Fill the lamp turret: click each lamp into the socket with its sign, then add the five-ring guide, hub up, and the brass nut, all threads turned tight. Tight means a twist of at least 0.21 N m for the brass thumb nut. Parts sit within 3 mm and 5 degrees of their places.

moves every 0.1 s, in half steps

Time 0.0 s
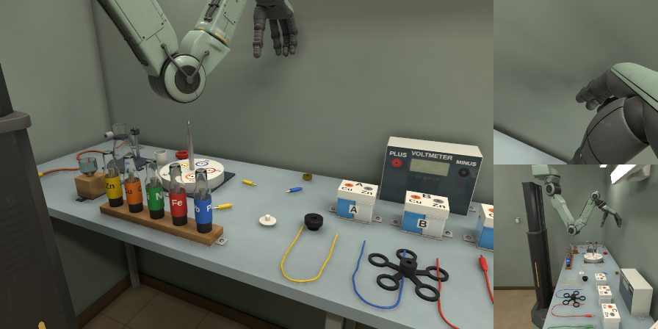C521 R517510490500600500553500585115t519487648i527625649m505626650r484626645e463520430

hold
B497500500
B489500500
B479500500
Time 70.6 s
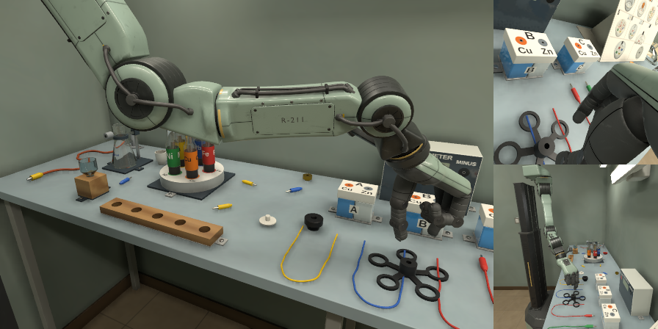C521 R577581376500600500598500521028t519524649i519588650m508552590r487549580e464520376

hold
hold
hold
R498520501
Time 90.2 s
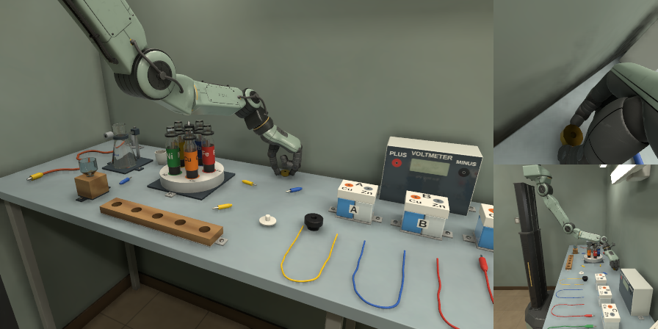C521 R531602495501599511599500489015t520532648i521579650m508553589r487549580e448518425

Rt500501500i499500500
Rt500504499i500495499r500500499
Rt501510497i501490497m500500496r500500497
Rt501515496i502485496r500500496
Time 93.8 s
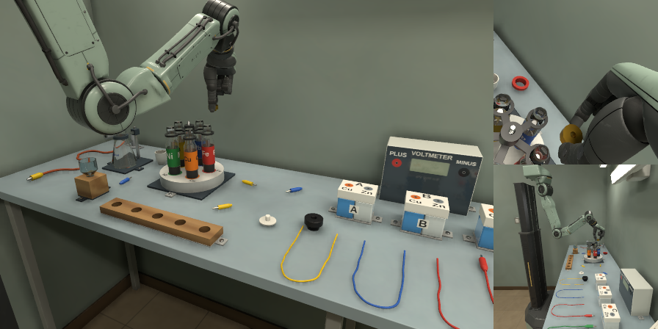C521 R475546488490599500501500600012t520534648i521577650m508554576r487551568e433530402

R459500496501464502500
R460500495501466502500
R459502494498466501500
R458504495498466501500t501514496
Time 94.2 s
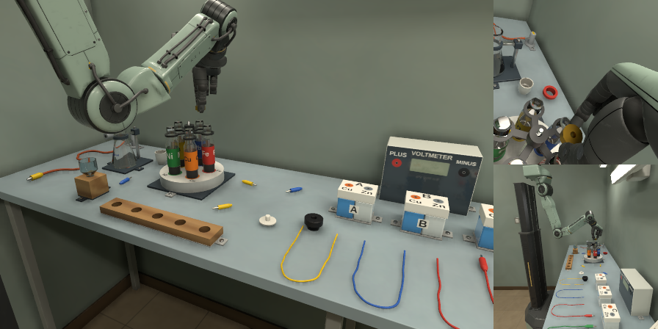C521 R466546486490599497473500596012t520534648i521577650m508554576r487551568e433529404

R460510495501468502500
R465520495501472502500
R475524496498480501500
R488518500498490501500
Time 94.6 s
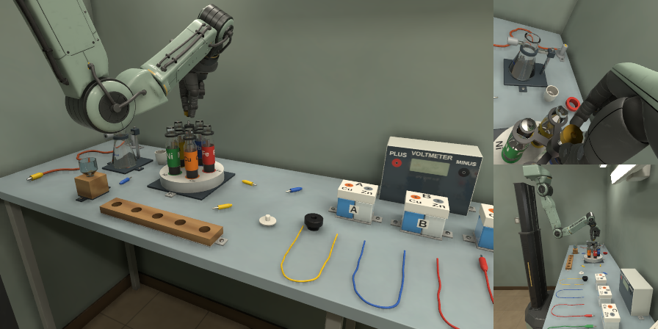C521 R458550485491599495454500589012t519534648i521577650m508554576r487551568e432529404

R498510501500496500500
hold
hold
hold
R500500500501500502500
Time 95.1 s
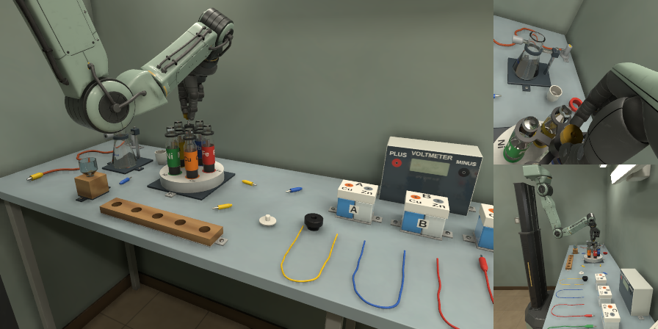C521 R458552486491599495452500588012t519534648i521577650m508554576r487551568e432529404

R500504500504500502500
R500506500
R499506498
R499508498
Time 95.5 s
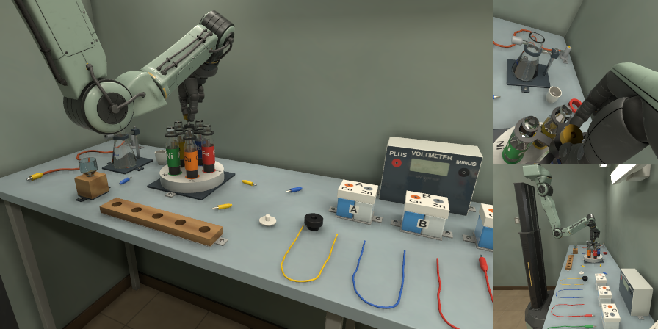C521 R458553486490599497452498588012t519534648i521577650m508554576r487551568e431530403

R500510500
R500512500
R500512500500506500500
R500506500500534500500
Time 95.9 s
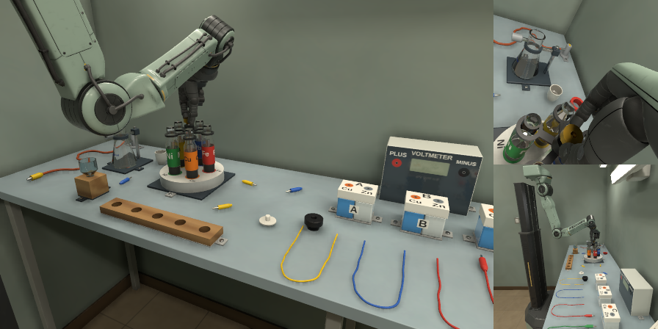C521 R458555486489599497452498588012t519535648i521577650m508554576r487551568e430530402

R501502497500564500500
R501502497500576500500
R501502497500578500500
R501502497502574499500
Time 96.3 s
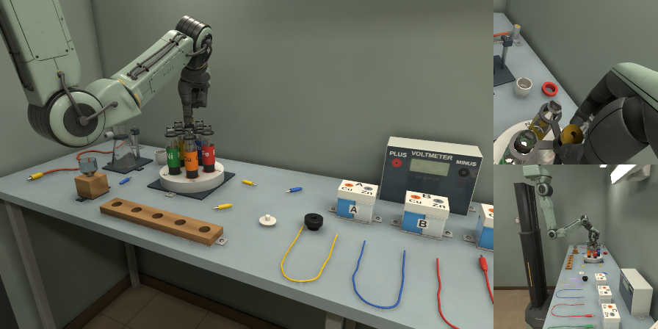C521 R458555486488599502505499600011t519535648i521577650m508554576r487551568e420533391

R501502497502568499500
R500502500502552499500
R500502500499530498500
R502502499499514498500
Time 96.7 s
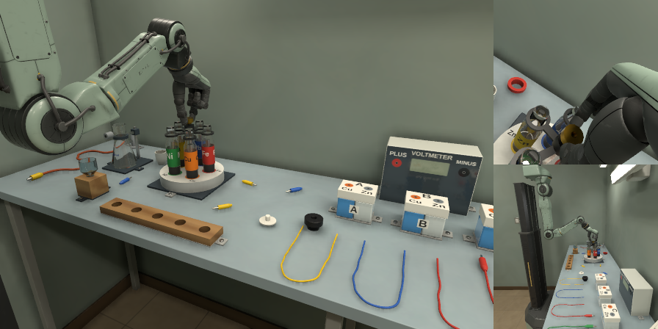C521 R458555486491599507542498591011t519535648i521577650m508554576r487551568e415533384

hold
hold
R500500500
hold
hold
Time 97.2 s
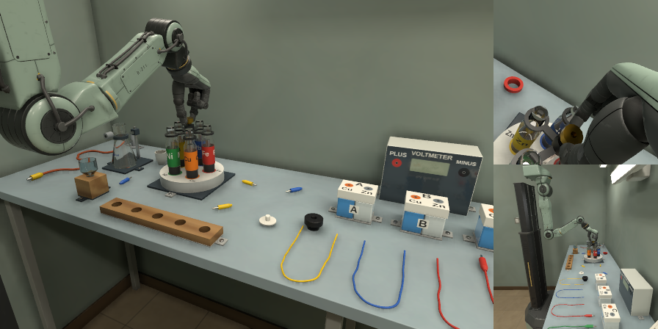C521 R458555485491599507544498590013t519534648i521577650m508554576r487551568e415533384

hold
R500500500
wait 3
Rt503512497i502488496
Rt502506499i501494499
Rt500499500i500501500
hold
Rt500499500
Ri500501500
Rt500498500
Rt500494500i499507500m500499502r500499502
Rt501489500i499510500m500499507r500498506
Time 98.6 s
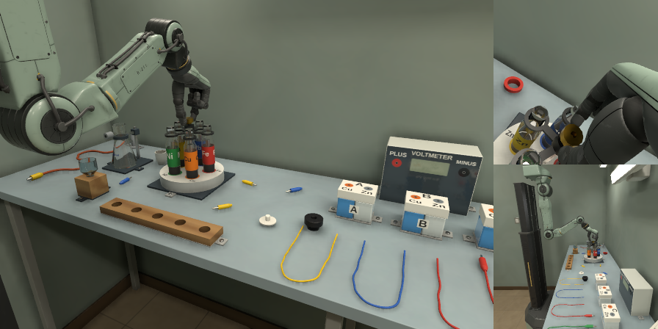C521 R458555485491599507544498590020t519529648i520582650m508553577r487551569e415533384

Rt501488500i499512500m500498509r500499506
Rt500488500i499512500m500499509r500499507
Rt500489500i500511500m499500507r500499506
Rt500489501i500511500r500499505
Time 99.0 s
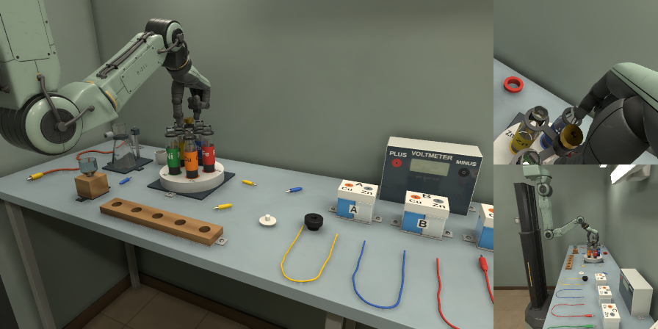C521 R458555486491599507544498590041t519515648i519597650m508552588r487549577e415533384

Rt500490501i500510500
Rt500494500m500500501
hold
hold
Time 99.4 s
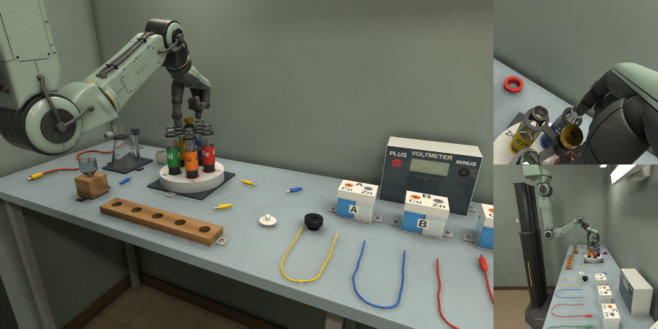C521 R458555486491599507544498590052t519507649i519605650m508552589r487549579e415533384

R481500488494500494500
R455500471488500484500r500500501
R464500463488500484500
R498498464
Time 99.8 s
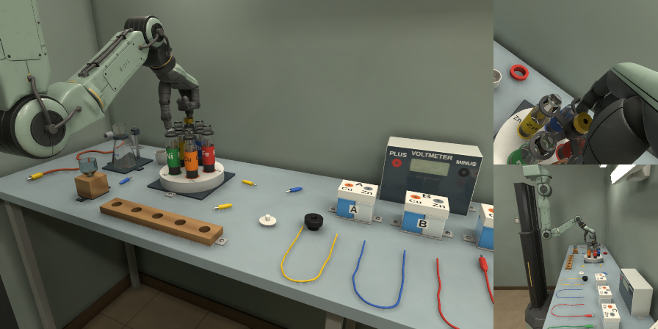C521 R452555479500600500544500590054t519507648i520607650m508552589r487549580e412533378

R520500470
R528502472
R520500470i499491501
R507498468i499489501
